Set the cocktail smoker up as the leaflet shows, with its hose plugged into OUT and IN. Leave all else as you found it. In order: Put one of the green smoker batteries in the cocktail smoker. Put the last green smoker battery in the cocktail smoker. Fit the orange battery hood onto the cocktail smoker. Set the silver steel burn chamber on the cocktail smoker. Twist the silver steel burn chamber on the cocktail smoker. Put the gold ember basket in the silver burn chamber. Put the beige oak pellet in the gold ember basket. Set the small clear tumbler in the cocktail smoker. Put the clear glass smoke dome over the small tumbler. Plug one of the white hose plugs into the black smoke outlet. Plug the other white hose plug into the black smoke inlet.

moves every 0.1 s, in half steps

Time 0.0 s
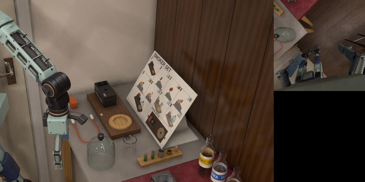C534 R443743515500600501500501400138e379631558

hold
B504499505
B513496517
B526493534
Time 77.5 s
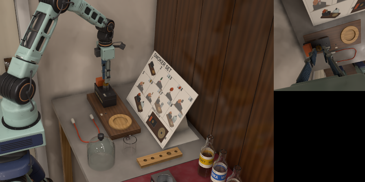C534 R471768678500600501539501408028e427647623

R528472430500500500540
R534488412500500500540
R537500401498500501540
R538506398
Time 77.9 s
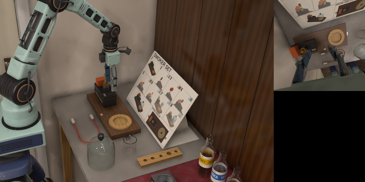C534 R479766659500600501539501408080e427641613

R539510402
R539512400
R539514400
R537516402
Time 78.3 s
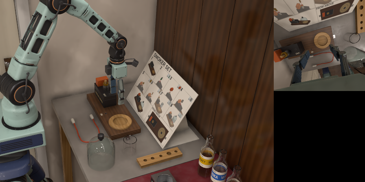C534 R487768637500600501539501408085e431638604

R537518402
R537518402
R537520402
R539526400
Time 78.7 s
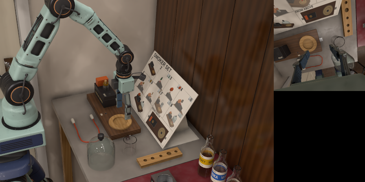C534 R493772618500600501539501408085e436638596

R538530404498498501500
R536536407
R532546421
R522554444
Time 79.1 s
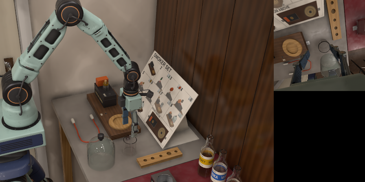C534 R501782597499600501540501408085e445642589

R514546467
R505522488
hold
hold
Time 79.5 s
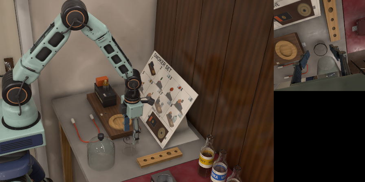C534 R502786594500600501540501408085e450646588

R500498500
hold
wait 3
R496504495
R495514491
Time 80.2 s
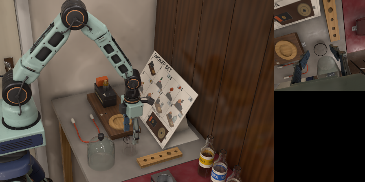C534 R502786594500600500540500408085e450645588

R496534493
R499548498
R500540500
R500522500
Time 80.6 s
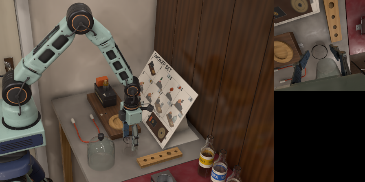C534 R501795593500600500540500408085e455650588

hold
hold
R500500500500500500471
hold
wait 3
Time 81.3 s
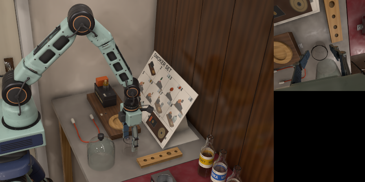C534 R501796593500600500540500408085e455650588

hold
hold
hold
hold
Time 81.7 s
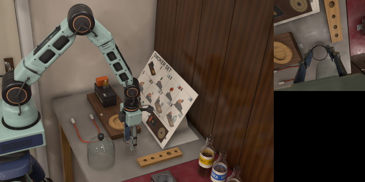C534 R501796592500600500540500408059e455650588

hold
R500498500
R500482500
R499464502
R493450521
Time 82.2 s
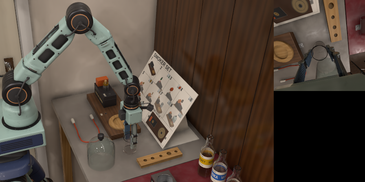C534 R501793593500600500540500408059e453648588

R487444543
R480452568
R476466586
R474478594
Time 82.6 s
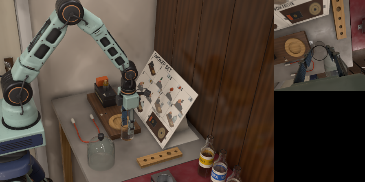C534 R498782606500600500540500408059e444643594

R472484599
R471492597
R474498594
R478514579
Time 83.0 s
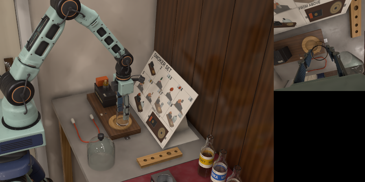C534 R493780625500600500540500408059e440643604

R485526556
R492520529
R497508511
hold
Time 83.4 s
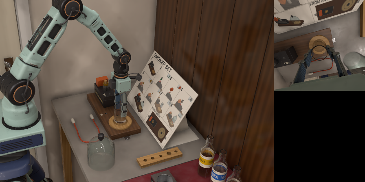C534 R490784636500600500540500408059e441646608

hold
R500502500
R500506500
R501514502
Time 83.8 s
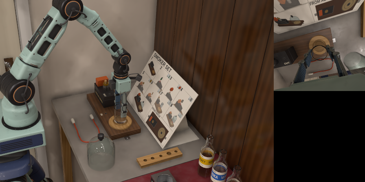C534 R490785636500600500540500408059e441646609

R500520500
R500516500
hold
hold
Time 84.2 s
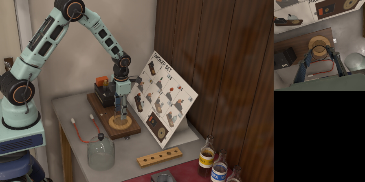C534 R490788636500600500540500408059e443648610

R500502500500500500517
hold
hold
hold
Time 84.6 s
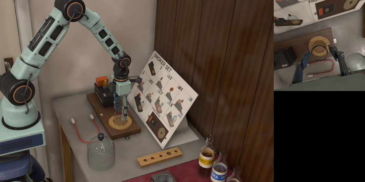C534 R490788636499600500540500408076e443648610

R500480500
R500446500
R500426500
R499426498
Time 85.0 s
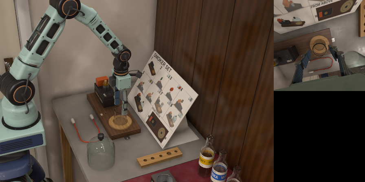C534 R490780636500600500540500408076e438643606

R499448498500500500500
R500476500
hold
hold
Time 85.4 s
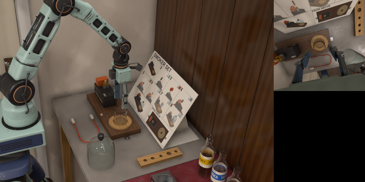C534 R490771636500600500540500408076e434640604

hold
hold
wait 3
B496500500
B486500500
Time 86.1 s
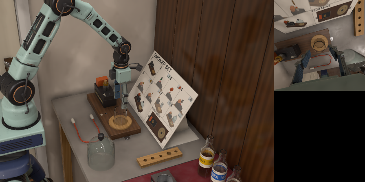C534 R490771636500600500540500408076e434640604

R498500501 B471499500
B457498500
B447497500
B443497500
